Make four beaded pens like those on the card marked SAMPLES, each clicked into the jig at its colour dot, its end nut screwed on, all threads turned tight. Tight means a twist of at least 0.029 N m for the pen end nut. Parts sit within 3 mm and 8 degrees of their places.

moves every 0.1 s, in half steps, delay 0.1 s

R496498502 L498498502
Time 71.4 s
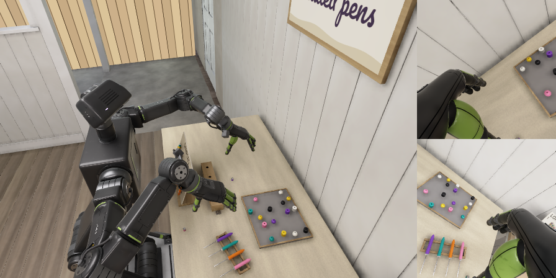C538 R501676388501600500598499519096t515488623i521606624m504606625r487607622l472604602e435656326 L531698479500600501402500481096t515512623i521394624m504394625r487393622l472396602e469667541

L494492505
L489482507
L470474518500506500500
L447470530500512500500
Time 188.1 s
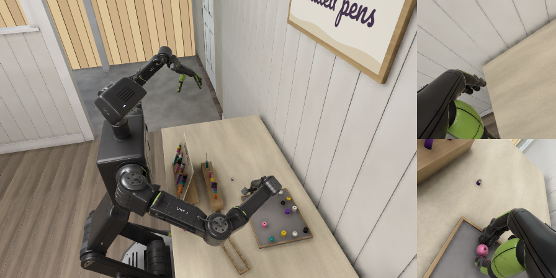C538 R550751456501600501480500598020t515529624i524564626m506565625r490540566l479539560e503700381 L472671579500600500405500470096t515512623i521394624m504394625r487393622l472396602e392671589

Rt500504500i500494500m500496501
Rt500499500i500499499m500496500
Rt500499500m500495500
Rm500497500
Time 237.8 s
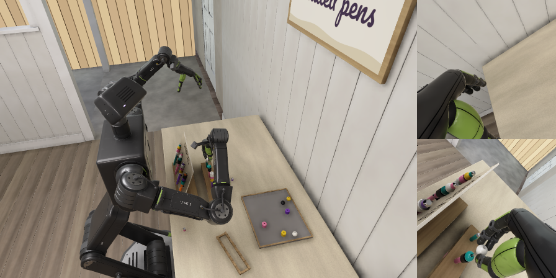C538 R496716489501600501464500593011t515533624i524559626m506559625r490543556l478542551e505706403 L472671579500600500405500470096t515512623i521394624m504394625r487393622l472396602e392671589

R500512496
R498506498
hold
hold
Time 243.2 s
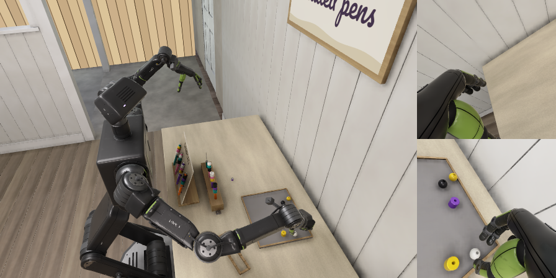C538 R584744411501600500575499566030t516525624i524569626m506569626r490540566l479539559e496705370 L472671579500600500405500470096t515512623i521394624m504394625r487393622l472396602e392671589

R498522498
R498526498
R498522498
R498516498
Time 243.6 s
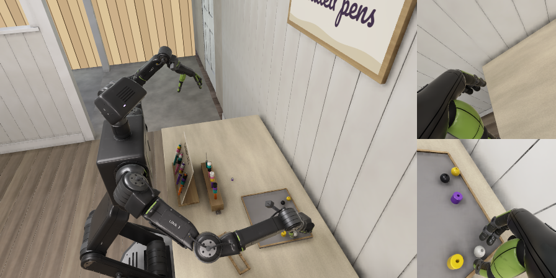C538 R584749410501600500575499566030t516525624i524569626m506569626r490540566l479539559e495707370 L472671579500600500405500470096t515512623i521394624m504394625r487393622l472396602e392671589

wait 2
Rt499500500
hold
Rt499504500i500494500m500494500
Rt500504500
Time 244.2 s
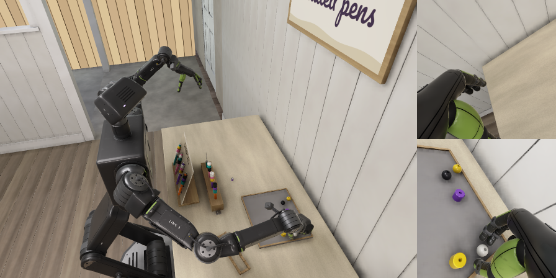C538 R584750410501600500575499566029t515525624i524569626m506569626r490540566l479539559e495708371 L472671579500600500405500470096t515512623i521394624m504394625r487393622l472396602e392671589

Ri500494500m500494500
Rt500504501i500494500m500494500
Rt500503501i500494500m500494500
Rt500504500i500494500m500494500
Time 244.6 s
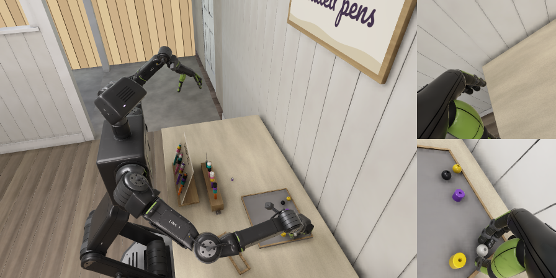C538 R584750410501600500575499566017t515529625i524561626m506561626r490540566l479539559e495708371 L472671579500600500405500470096t515512623i521394624m504394625r487393622l472396602e392671589

Rt500507500i500494500m500494500
Rt500504499i500498499m500498499
Rt501509498i499497498m500497498r500500499l500500499
Rt501511496i498496498m500496497r500500497l500500497
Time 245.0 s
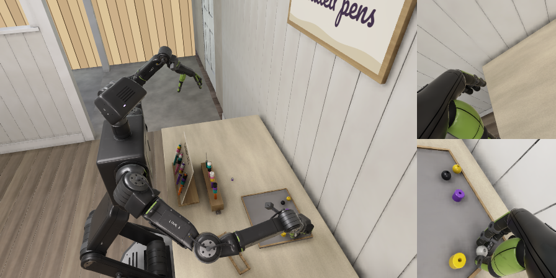C538 R584750410501600500575499566012t515531625i524558626m506558626r490540566l479539559e495708371 L472671579500600500405500470096t515512623i521394624m504394625r487393622l472396602e392671589

hold
R498490500t501511497i499493498m500494498r500500497
R498476500r500500497l501501498
R494462503
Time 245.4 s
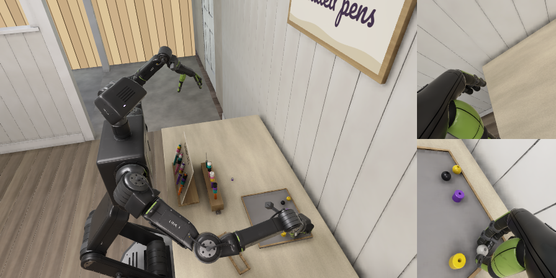C538 R584748411501600500575499566011t515532625i524558626m507558626r490540562l479540556e495707370 L472671579500600500405500470096t515512623i521394624m504394625r487393622l472396602e392671589

R487456512r500500497l501501498
R469456530500494500500r500500497l500500498
R451458550500488500500
R439464563500482500500r500501497l500500498
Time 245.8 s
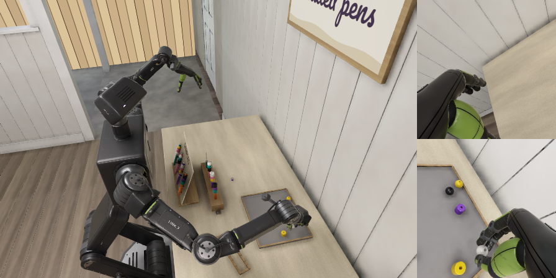C538 R579740415501600500573499568011t515532625i525557626m507557626r491540559l479540554e495706368 L472671579500600500405500470096t515512623i521394624m504394625r487393622l472396602e392671589

R433466568500474500500
R430468572502470502500
R430468574502470502500r499501499l500501499
R430470574500468502500
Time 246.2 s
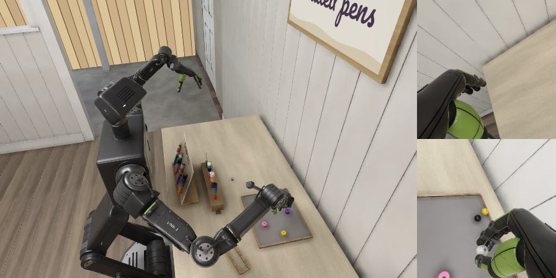C538 R565734430501600501559499581011t515532625i525557626m507557626r491541557l479540552e493707366 L472671579500600500405500470096t515512623i521394624m504394625r487393622l472396602e392671589

R430472574500468500500
R428472575500470500500r500502499l500501499
R428472573502470502500
R430474572502470502500
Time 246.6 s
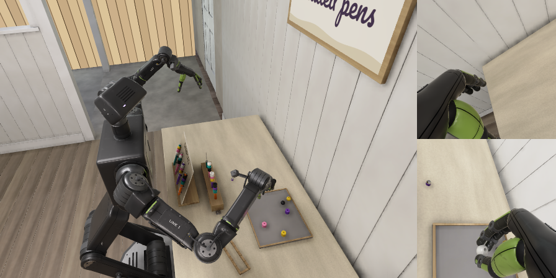C538 R549728447502600500539499592011t515532625i525557626m507557626r490542556l478542551e495707370 L472671579500600500405500470096t515512623i521394624m504394625r487393622l472396602e392671589

R430476572500470500500
R430474572500470500500
R430474574500468502500
R430476574500468502500
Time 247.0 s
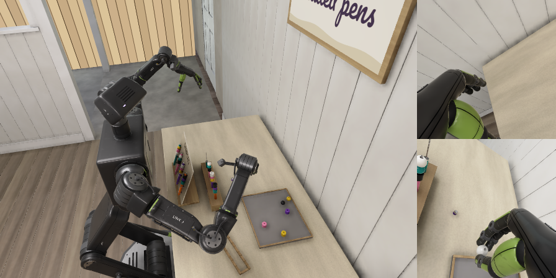C538 R534723463501600500517499599011t515532625i525557626m507557626r490543556l478542551e499707378 L472671579500600500405500470096t515512623i521394624m504394625r487393622l472396602e392671589

R428474575502470500500
R428476573502470500500
R429476570500470500500
R428476573500470500500
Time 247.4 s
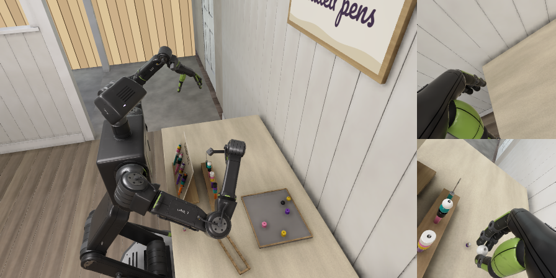C538 R518718479501600501494499600011t515532625i525557626m507557626r490543556l478542551e503706390 L472672579500600500405500470096t515512623i521394624m504394625r487393622l472396602e392671589

R428476575502470500500
R430478572500472502500
R431478570500474502500
R437482564502480500500
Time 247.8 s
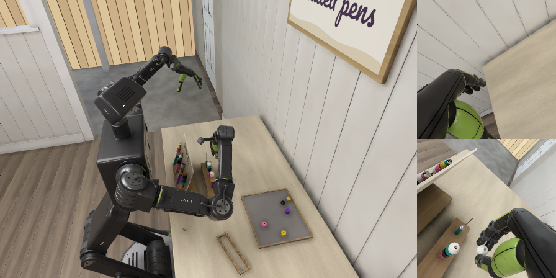C538 R503714495500600500472500596011t515532625i525557626m507557626r490543556l478542551e505704406 L472672579500600500405500470096t515512623i521394624m504394625r487393622l472396602e392671589

R448488552502488500500
R464494534502494500500
R478498519
R489498507
